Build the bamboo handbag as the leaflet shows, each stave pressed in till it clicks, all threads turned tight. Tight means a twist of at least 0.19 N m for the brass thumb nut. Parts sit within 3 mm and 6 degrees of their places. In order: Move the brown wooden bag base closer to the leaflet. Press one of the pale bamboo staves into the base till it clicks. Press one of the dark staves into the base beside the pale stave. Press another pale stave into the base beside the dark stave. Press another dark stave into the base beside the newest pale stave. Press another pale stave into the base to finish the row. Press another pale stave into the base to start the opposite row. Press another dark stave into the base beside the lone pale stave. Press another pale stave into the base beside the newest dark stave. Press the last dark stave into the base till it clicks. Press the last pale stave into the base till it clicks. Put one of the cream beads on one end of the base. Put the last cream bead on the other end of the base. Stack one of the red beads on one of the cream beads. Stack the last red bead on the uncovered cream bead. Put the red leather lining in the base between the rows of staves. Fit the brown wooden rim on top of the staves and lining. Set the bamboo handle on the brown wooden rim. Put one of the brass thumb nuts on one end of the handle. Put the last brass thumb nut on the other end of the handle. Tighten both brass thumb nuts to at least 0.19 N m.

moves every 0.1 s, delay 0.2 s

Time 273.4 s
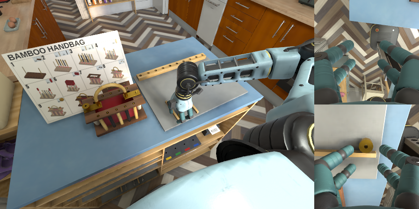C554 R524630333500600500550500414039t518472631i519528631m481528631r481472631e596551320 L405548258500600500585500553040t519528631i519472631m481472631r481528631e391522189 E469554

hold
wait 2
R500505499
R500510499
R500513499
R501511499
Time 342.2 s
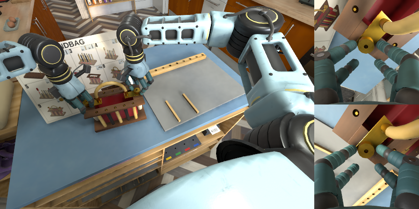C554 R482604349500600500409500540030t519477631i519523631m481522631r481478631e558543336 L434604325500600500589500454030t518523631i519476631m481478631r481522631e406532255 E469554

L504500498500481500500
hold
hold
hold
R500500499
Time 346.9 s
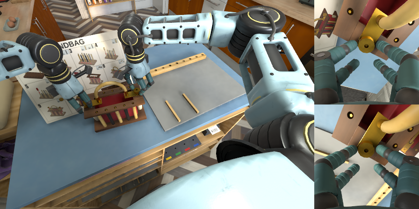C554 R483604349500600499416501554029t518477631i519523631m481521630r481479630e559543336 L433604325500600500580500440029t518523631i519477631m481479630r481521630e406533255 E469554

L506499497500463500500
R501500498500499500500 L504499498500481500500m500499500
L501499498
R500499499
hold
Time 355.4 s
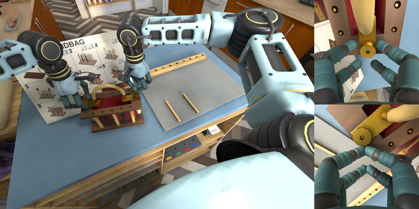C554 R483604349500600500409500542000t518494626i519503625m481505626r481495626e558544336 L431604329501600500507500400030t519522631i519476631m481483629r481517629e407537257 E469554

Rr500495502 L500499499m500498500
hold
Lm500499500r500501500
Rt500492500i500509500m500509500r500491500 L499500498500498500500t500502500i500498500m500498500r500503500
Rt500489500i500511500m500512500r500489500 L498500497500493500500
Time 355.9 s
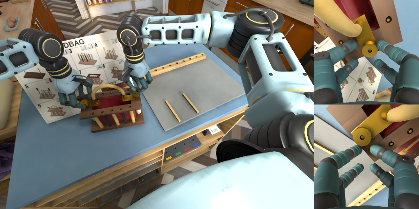C554 R483604349500600500409500542011t519486631i519513631m481513631r481487631e558543336 L431604330501600500478500403031t519524631i519477631m481477631r481522631e408538258 E469554

R500499498i500510500r500490500 L497500495500487501500
R500499497500501500500 L496499494500483501500
R500499496501502500500 L496499494500481500500
R500499493501505500500 L496500494500481500500
R500500490500508500500 L497500494500482500500
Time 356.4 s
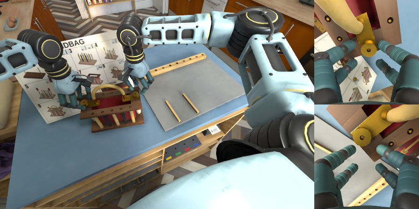C554 R483604349500600500409500542032t519476631i519524631m481524631r481476631e558543336 L431604330500600500487500401034t519525631i519475631m481476631r481525631e407537257 E469554

R500500488500510500500 L497500495500484500500
R500499487500511500500 L498499495501487500500
R500499488500509500500 L498499496501490500500
R500499491500507500500 L499499497500492500500e501497500
hold
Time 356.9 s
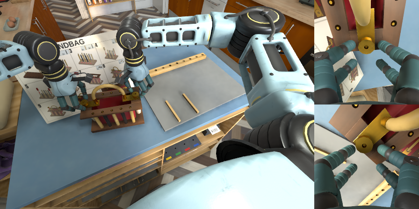C554 R483604346500600500414500551034t519475631i519525631m481525631r481475631e559543336 L429604328500600500514500401034t519525631i519475631m481475631r481525631e405537255 E469554

hold
L500500498
L500500498
hold
R500499498
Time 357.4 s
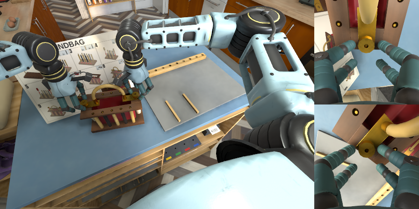C554 R483604343500600500418500558034t519475631i519525631m481525631r481475631e559543336 L429604327500600500523500403034t519525631i519475631m481475631r481525631e405536255 E469554

Rt500503500i500497500m500498500r500503500 Lt500498500i500502500m500502500r500498500
R500499498500503500500t500512500i500488500m500489500r500512500 Lt500490500i500509500m500509500r500491500
R501499498500506500500t500512500i500488500m500489500r500512500 L502500499t500491497i500514496m500514496r500486496
R501499498500506500500t500511500i500489500m500488500r500511500 L502500499501500500500t500495500i500504500m500505500r500496500
Rt500500499i500500499m500495500 Lt500501501i500498501m500503501r500497501
R500500498500502500500m500495500 Lt500502501i500498501m500501502
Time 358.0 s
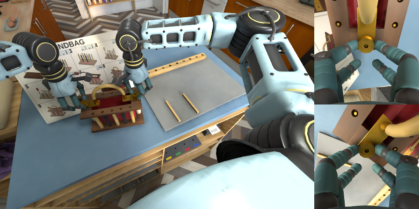C554 R483604343500600500421500561021t519482632i519519632m481516631r481485631e559543336 L429605327500600500523500403022t519519630i519480630m481485629r481516629e405536255 E469554

Rt500513495i500482493m500489495r500512494 Lt500499500i500502500m500501501
R500500499t500524490i500465483m500474485r500527484 L500499499t500486495i500521492m500517492r500483492
R500499499500501500500t500533483i500454470m500465473r500536472 Lt500475488i500537480m500533479r500467480
R501499498500508500500t500533481i500454468m500467474r500533473 Lt500474487i500539477m500533478r500467478
R502499497500518500500m500468475r500532474 Lt500474487i500539476
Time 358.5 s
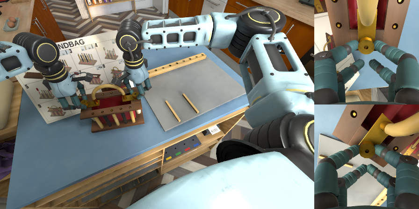C554 R483604343500600500423500563018t519484631i519518631m481506628r481495628e559543336 L429605327500600500523500403020t519517630i519481631m481493628r481508628e405536255 E469554

R503499495500526500500t500531482 Lt500473485i500542472m500529478r500471478
R503499495500530499500
R503499494500532499500 Li500541472
R503499494500533500500 Lm500528478
R503499494500533500500e503496499
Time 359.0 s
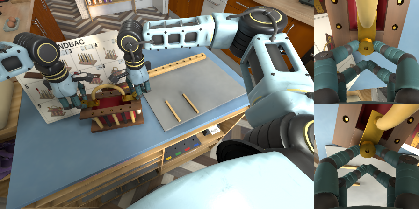C554 R484604342500600500442500581017t518485631i519518631m481505628r481496628e560543335 L429605327500600500523500403017t519516630i519482630m481496627r481505627e405536255 E469554

R502499493500533500500
R502499493500533500500
R501499493500533500500
R501499493500533500500
R501499493499532500500
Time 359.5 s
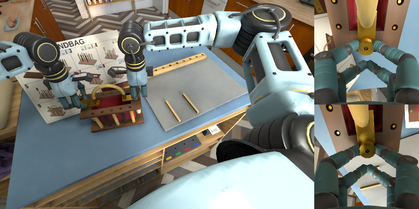C554 R484604339500600500492500600017t518485631i519518631m481505628r481496628e561542335 L429604327500600500523500403017t519515630i519482630m481496627r481505627e405536255 E469554

R500499493499532500500
R500499493500532500500
R500499494500525499500
R500499496500515499500
hold
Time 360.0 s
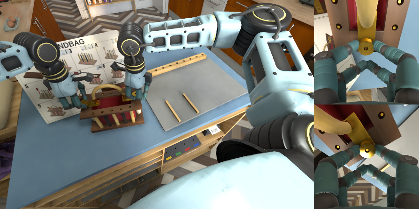C554 R484604337499600500540500592017t518485631i519518631m481505628r481496628e561542335 L430604327500600500523500403017t519515630i519482630m481496627r481505627e405536255 E469554

hold
hold
R502499499500497500500t500522490i500467482m500478485r500522485
R502499499500494501500t500505498i500491497m500494497r500506497
R502499499500494500500t500499500i500502500m500502500r500499500
R502499500500493500500t500497500i500504500m500503500r500497500
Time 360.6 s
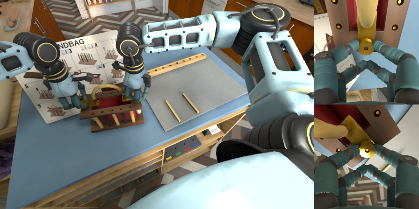C554 R484604337500600500546500589017t518484631i519518631m481506628r481496628e560542335 L430604327500600500523500403017t519515630i519482630m481496627r481505627e405536255 E469554

R502499502500480500500t500494500i500506500m500509501r500491501e499499500
R502499505500462500500t500493500i500507500m500512502r500486502
R501499507500449500500t500494499i500502499m500512502r500487502
R500500507500444500500t500499500r500490502 Lt500477488i500537475m500530478r500470478
R498500507500444500500i500498500m500505501 Lt500488495i500519489m500523485r500477485
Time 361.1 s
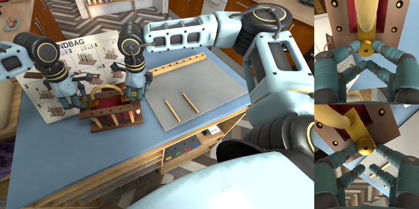C554 R484604338500600500530500595028t518479631i519523632m481512629r481490629e561542335 L429605327500600500523500403014t519514629i519484630m481496627r481505627e405536255 E469554

R497500507500444500500i500499500e495501501 Lt500511506i500487507m500490505r500510505
R495499507501443500500r500498500e493500501 Lt500504502i500495504m500498501r500501501
R494499506501446500500e492500501 Lt500498500i500501501m500504498r500495498
R495499503500462500500m500501500r500499500 Lt500504502i500490505m500492503r500508503
R498499500500481500500 Li500488505
